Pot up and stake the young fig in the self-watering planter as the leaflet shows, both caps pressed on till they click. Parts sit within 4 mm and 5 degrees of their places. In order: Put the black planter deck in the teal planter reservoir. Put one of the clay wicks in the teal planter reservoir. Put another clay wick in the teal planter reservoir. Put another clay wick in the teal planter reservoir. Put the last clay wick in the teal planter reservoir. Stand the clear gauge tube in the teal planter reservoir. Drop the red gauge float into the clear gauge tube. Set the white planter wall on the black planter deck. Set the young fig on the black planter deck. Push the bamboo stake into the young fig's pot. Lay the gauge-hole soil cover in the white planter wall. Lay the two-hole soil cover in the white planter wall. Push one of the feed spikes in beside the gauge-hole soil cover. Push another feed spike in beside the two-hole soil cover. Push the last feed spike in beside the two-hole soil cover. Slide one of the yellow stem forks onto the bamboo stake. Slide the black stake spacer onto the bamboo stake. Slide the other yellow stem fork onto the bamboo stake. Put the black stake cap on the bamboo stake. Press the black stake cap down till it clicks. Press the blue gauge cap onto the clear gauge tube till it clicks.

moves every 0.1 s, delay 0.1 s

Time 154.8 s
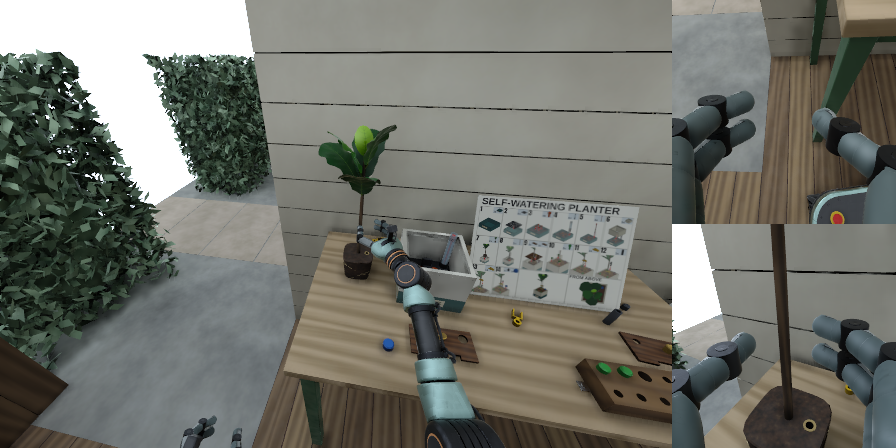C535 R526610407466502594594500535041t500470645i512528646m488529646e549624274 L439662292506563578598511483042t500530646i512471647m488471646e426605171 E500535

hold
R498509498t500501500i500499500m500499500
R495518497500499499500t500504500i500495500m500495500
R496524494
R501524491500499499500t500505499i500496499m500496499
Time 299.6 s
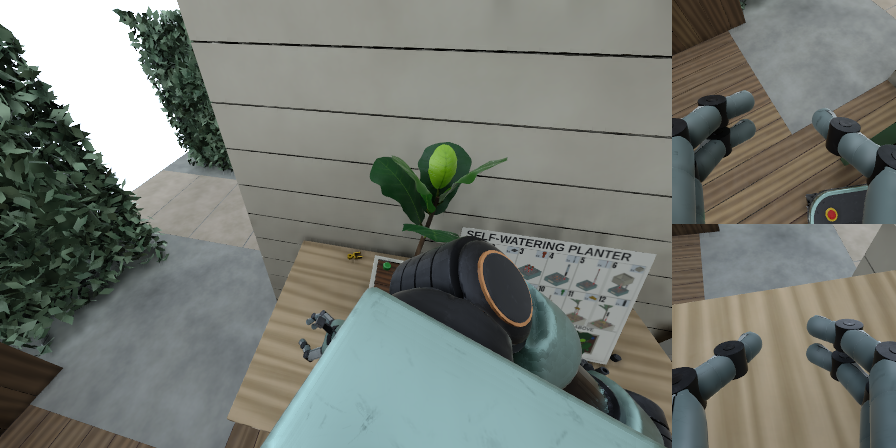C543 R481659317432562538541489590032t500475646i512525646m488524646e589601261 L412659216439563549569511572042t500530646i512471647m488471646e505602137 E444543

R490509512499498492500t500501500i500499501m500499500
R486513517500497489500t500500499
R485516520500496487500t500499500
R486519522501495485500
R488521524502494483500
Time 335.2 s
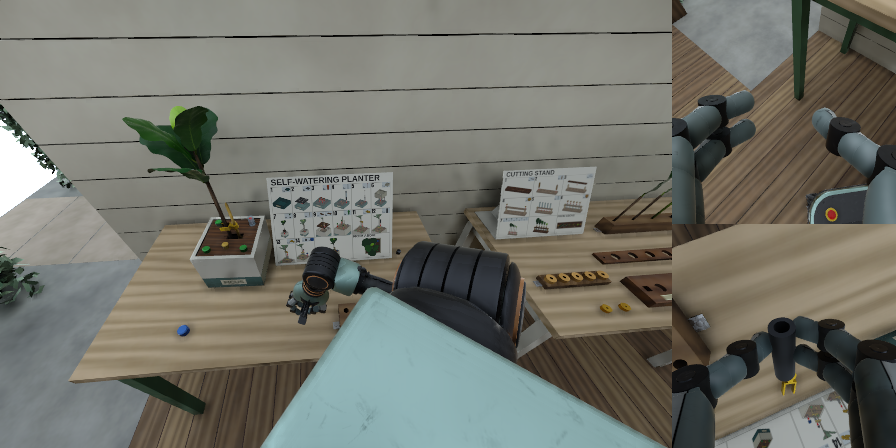C543 R476659334473596510406471519012t500484645i512513646m488514646e567619307 L412659216439563549569511572042t500530646i512471647m488471646e505602137 E444543

R478491508496516510500
R478490509496516511500
R479490510496515511500
R479489510496515511500
R479489511496515511500
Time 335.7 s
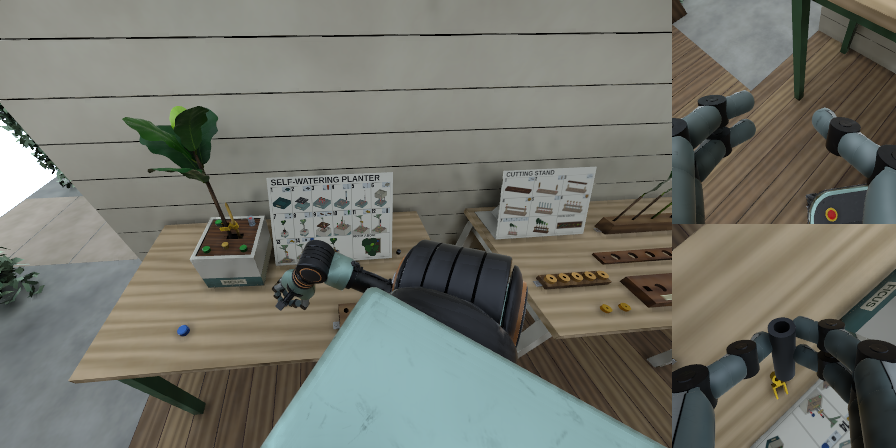C543 R464653338459590514422457546012t500484645i512513646m488514646e562621308 L412659216439563549569511572042t500530646i512471647m488471646e505602137 E444543

R480489512495515510500
R479488514495516511500
R480487515495515511500
R480487515495515511500
R480487516495515511500
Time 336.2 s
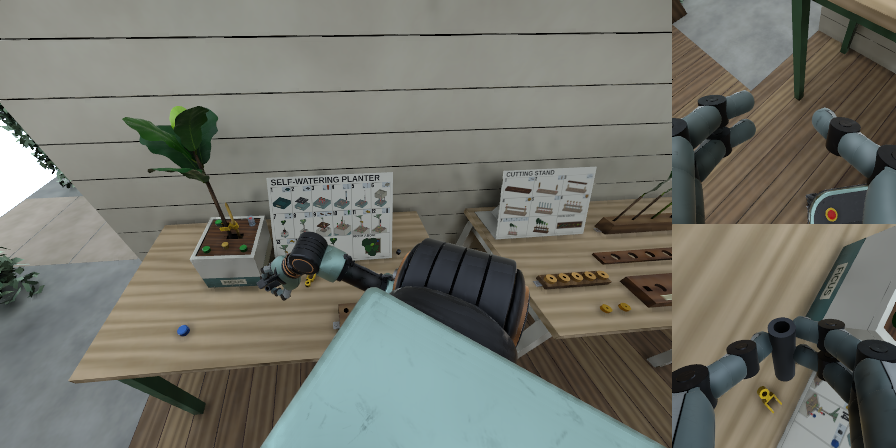C543 R453646346447582519447450569012t500484645i512513646m488514646e557622311 L412659216439563549569511572042t500530646i512471647m488471646e505602137 E444543

R480486517495515511500
R480485519495515512500
R481485519495514512500
R482484520495514512500
R482483521495514512500
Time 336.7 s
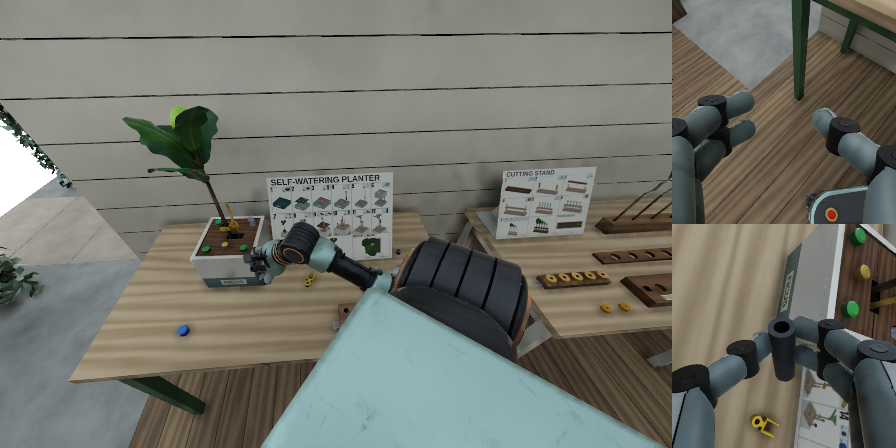C543 R442638355437573527478450584012t500484645i512513646m488514646e550623314 L412659216439563549569511572042t500530646i512471647m488471646e505602137 E444543

R482483522495514512500
R482482522494514512500
R483481523494514512500
R483481524495514513500
R484480525495514513500
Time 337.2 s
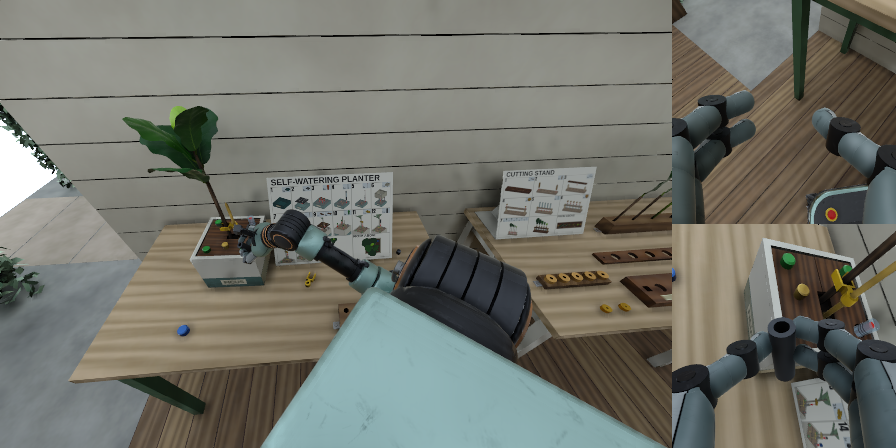C543 R433628367430562537511458590012t500484645i512513646m488514646e541623317 L412659216439563549569511572042t500530646i512471647m488471646e505602137 E444543

R485479525495513513500
R485479527495513513500
R485479528494513513500
R486478528494513513500
R486477528495513514500
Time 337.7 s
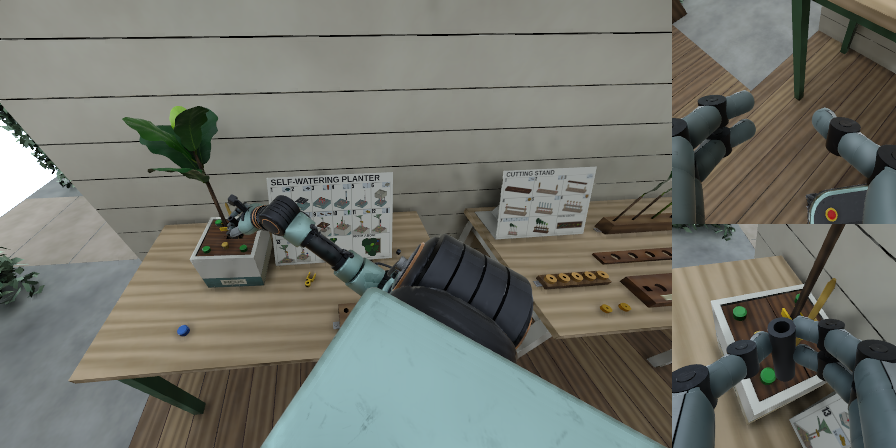C543 R424616382427549548540474588012t500484645i512513646m488514646e532622321 L412659216439563549569511572042t500530646i512471647m488471646e505602137 E444543

R488478528496513513500
R488479528496512512500
R489481527496511512500
R490486522497510510500
R490490518498508508500
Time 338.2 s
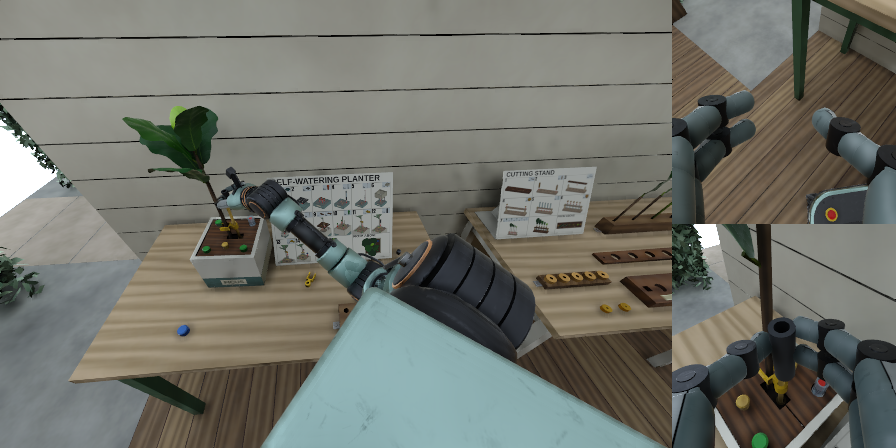C543 R418605397429538560562492578012t500484645i512513646m488514646e521619325 L412659216439563549569511572042t500530646i512471647m488471646e505602137 E444543

R489496514498506506500
R488503508
R489509502
R494508499
R498504499
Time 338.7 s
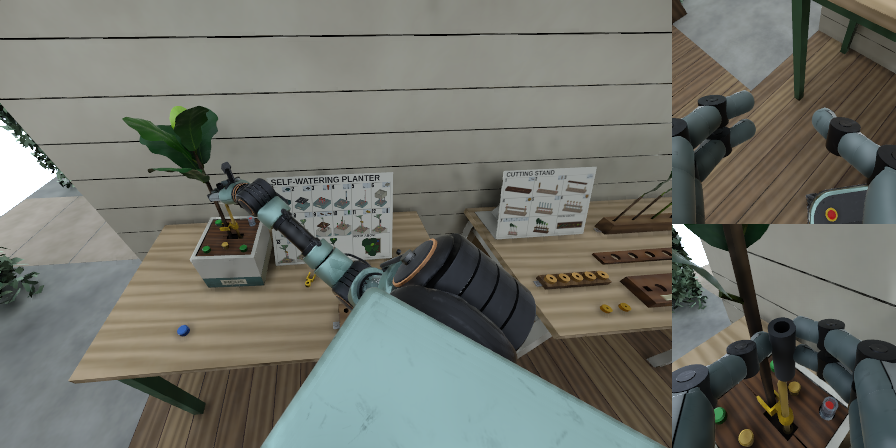C543 R412605402431534564567499574012t500484645i512513646m488514646e513618325 L412659216439563549569511572042t500530646i512471647m488471646e505602137 E444543

hold
hold
R501500499500501500500
hold
hold
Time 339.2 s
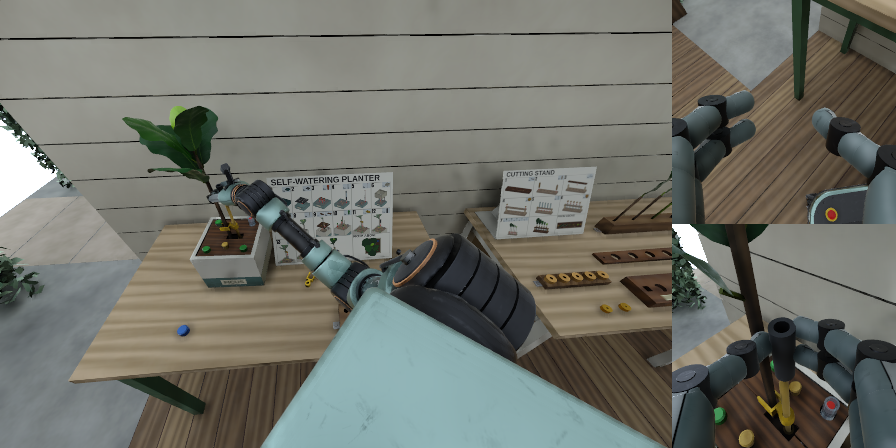C543 R412605402432534564568498573012t500484645i512513646m488514646e512619324 L412659216439563549569511572042t500530646i512471647m488471646e505602137 E444543

R502501497499500499500
R502501496499500498500
hold
hold
hold
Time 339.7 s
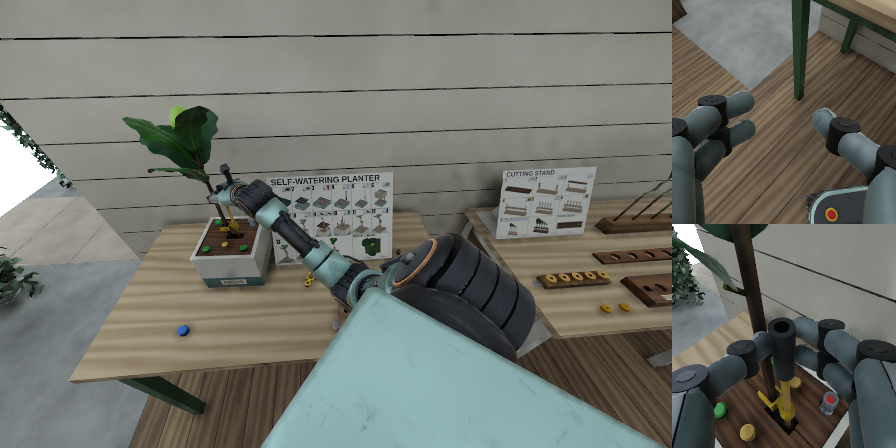C543 R412605401432536564568498573012t500484645i512513646m488514646e512619324 L412659216439563549569511572042t500530646i512471647m488471646e505602137 E444543

hold
R500502499
R500504499
R501507499
R501509500
R501513500
R500519500
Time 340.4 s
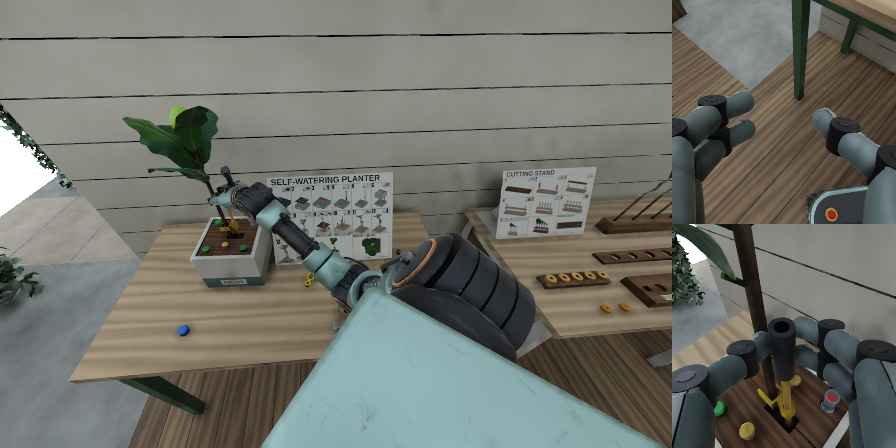C543 R412608401432536564568498573012t500484645i512513646m488514646e512619323 L412659216439563549569511572042t500530646i512471647m488471646e505602137 E444543

R500524500
R501527500
R501530500
R501530500
R501529499
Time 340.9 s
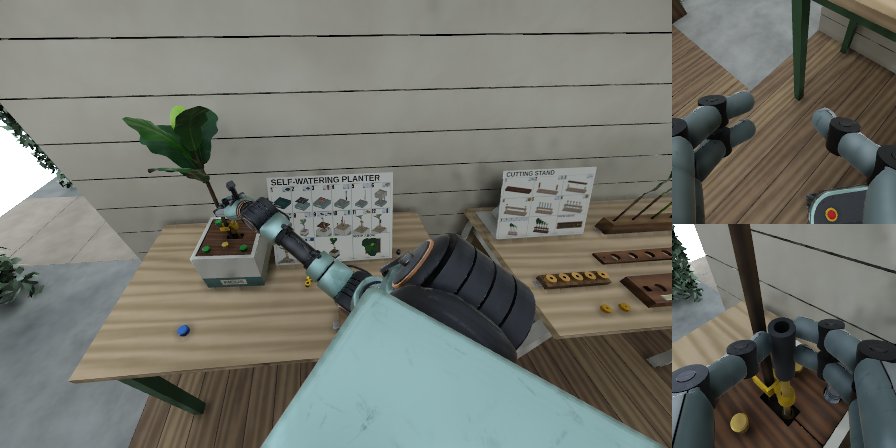C543 R412620401432536564568498573012t500484645i512513646m488514646e514622320 L412659216439563549569511572042t500530646i512471647m488471646e505602137 E444543

R501524499
R500517500
R500510500
R501505500499500500500
hold
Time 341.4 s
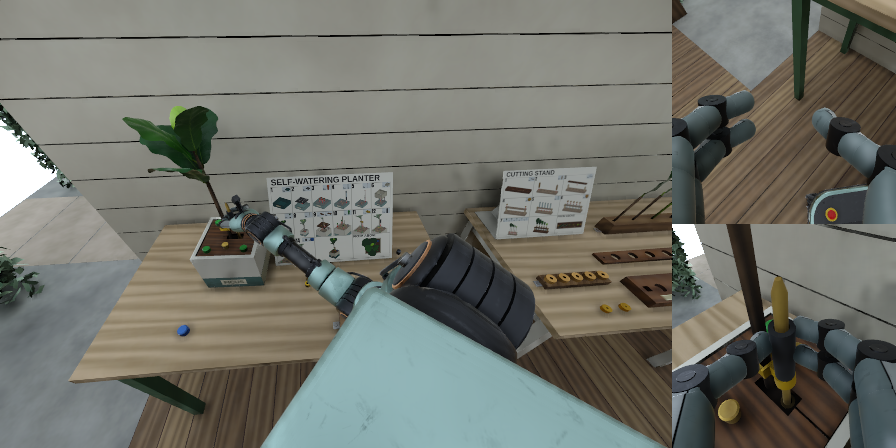C543 R412630401432536564568498573012t500484645i512513646m488514646e515623317 L412659216439563549569511572042t500530646i512471647m488471646e505602137 E444543

hold
R500500499
Rt500508497i500495498m500494498
Rt500501500i500499500m500499500
R500501500t500498500i500501500m500501500
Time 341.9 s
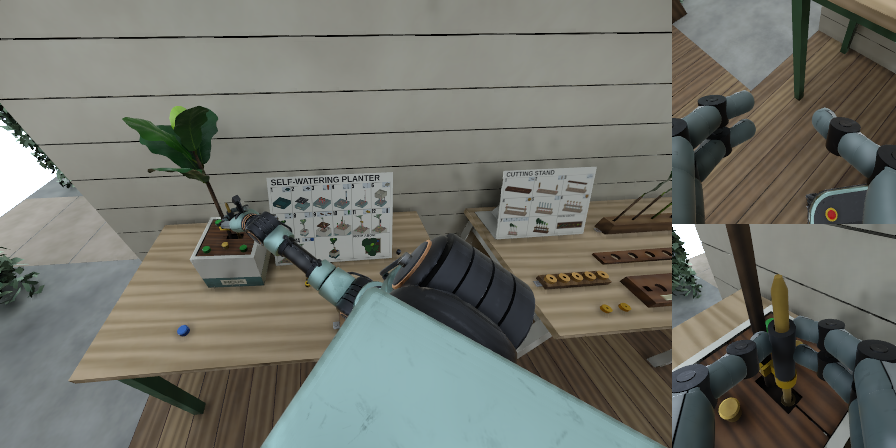C543 R412631401432537564568499573013t500484645i512513646m488514646e515623317 L412659216439563549569511572042t500530646i512471647m488471646e505602137 E444543

Rt500497500i500502500m500503500
R503499497t500497500i500504500m500504500
R508496492t500493500i500508500m500508500
R513494488t500495500
R516492485500498499500
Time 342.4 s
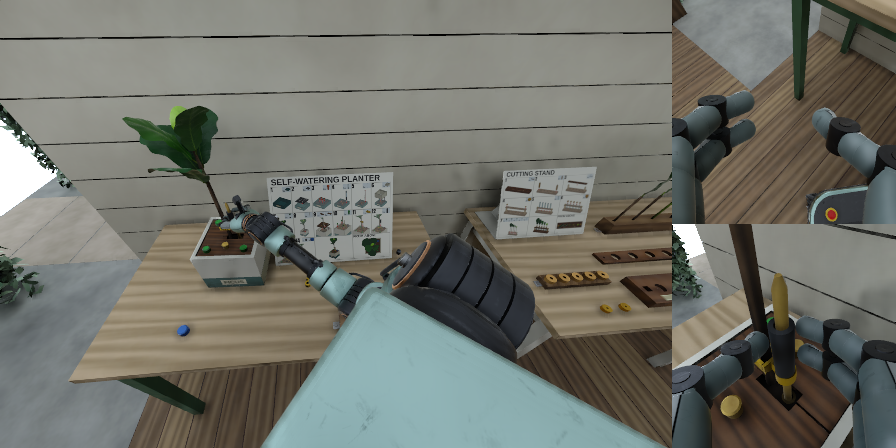C543 R414630400432537564568499573022t500479646i512518647m488519647e517624316 L412659216439563549569511572042t500530646i512471647m488471646e505602137 E444543

R516491485499496496500i500503500
R513491488499494493500
R509492490500491491500
R506494492502489488500
R505495495502489486500
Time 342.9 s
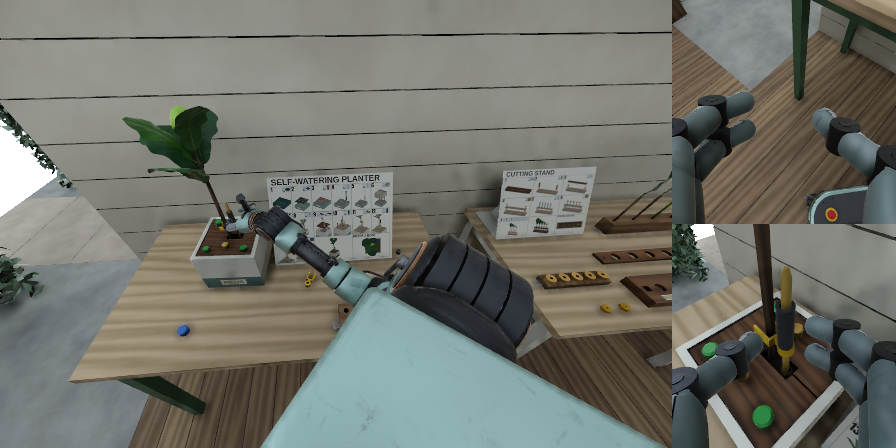C543 R420625393431543558561493579031t500476646i512523647m488523647e525624319 L412659216439563549569511572042t500530646i512471647m488471646e505602137 E444543

R504497497503489485500
R505500498503489485500
R507503498503489484500
R509504498504489483500
R511506497504490483500
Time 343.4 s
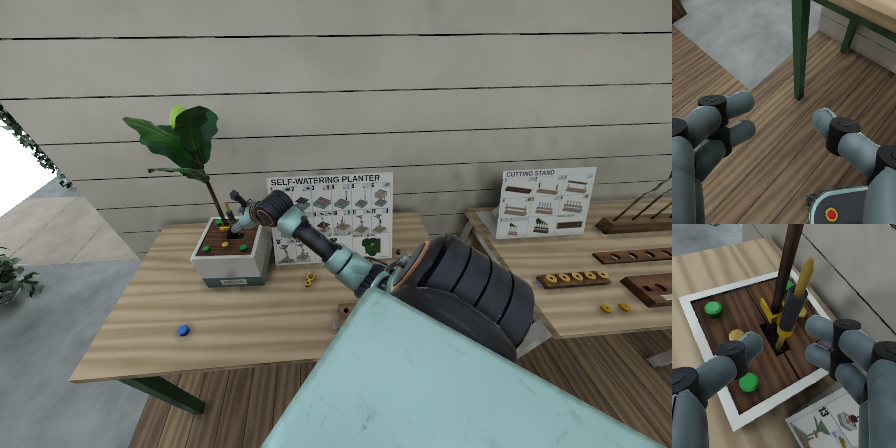C543 R423625391434558547540475588031t500476646i512524647m488523647e525620325 L412659216439563549569511572042t500530646i512471647m488471646e505602137 E444543

R512508496503491483500
R513509496503491483500
R514511496503491483500
R516513496503492483500
R517514494504492483500
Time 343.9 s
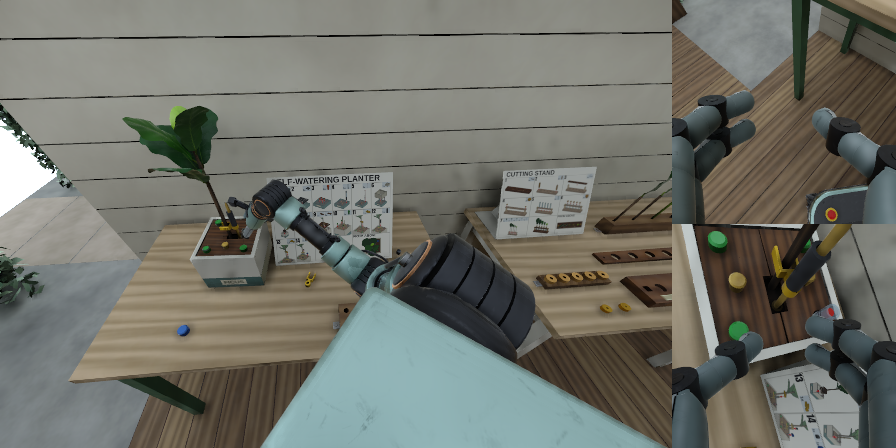C543 R430629389447574541514460591031t500476646i512524647m488523647e523618328 L412659216439563549569511572042t500530646i512471647m488471646e505602137 E444543

R519515493504492482500
R520517492503493482500
R521519492503493482500
R522521491503492482500
R523522490503492482500
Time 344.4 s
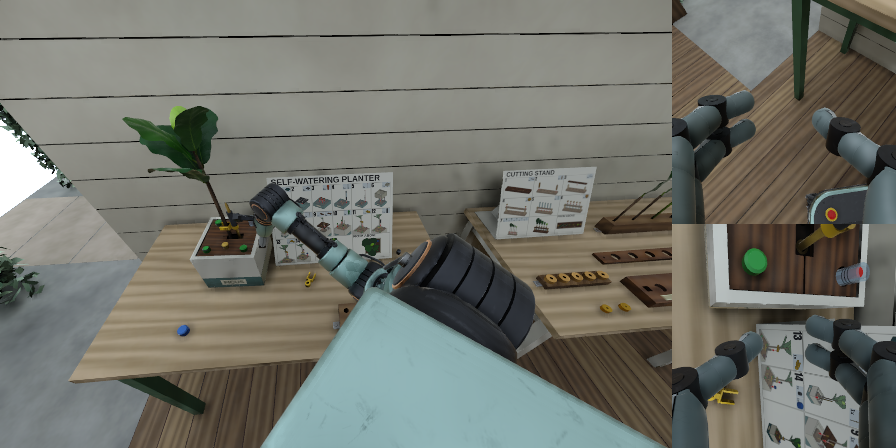C543 R440637386466585540488454588031t500476646i512524647m488523647e522620325 L412659216439563549569511572042t500530646i512471647m488471646e505602137 E444543

R524523490503492482500
R524524489503492482500
R524526488503491482500
R524528487502491482500
R524530487502491483500
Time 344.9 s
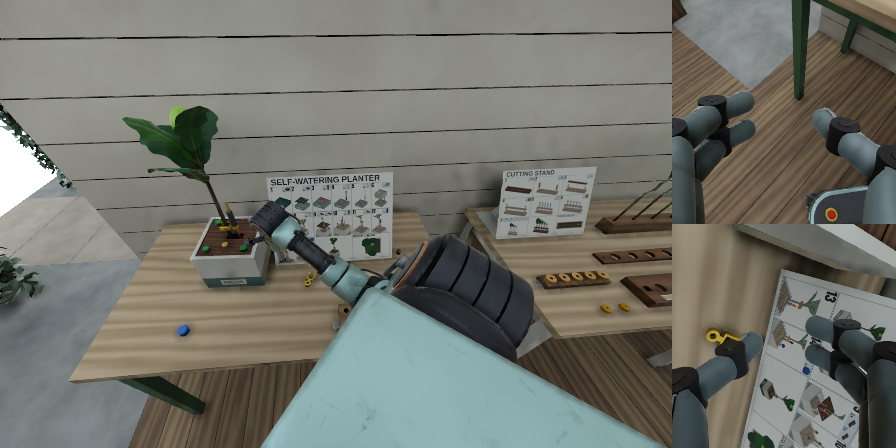C543 R453649380489590541460458582031t500476646i512524647m488523647e523624317 L412659216439563549569511572042t500530646i512471647m488471646e505602137 E444543

R524533486502490484500
R523534486502489484500
R521536486502488485500
R518538488502488486500
R515537490502488488500
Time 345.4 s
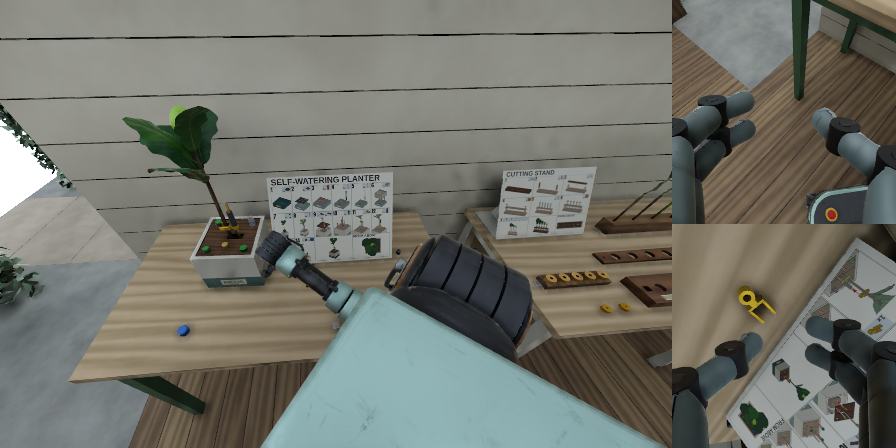C543 R466666374507589544435471570031t500476646i512524647m488523647e527629305 L412659216439563549569511572042t500530646i512471647m488471646e505602137 E444543

R511535493503488489500
R507530499504490492500
R505525503503493494500
R503520507502496497500
R502514507
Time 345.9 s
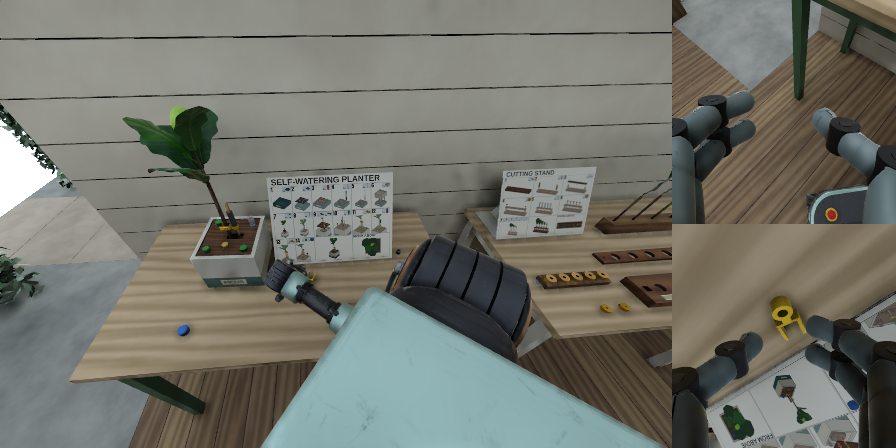C543 R471683372514585550419481555031t500476646i512524647m488523647e528631297 L412659216439563549569511572042t500530646i512471647m488471646e505602137 E444543

hold
hold
hold
hold
R502509505t500498500i500501500m500502500
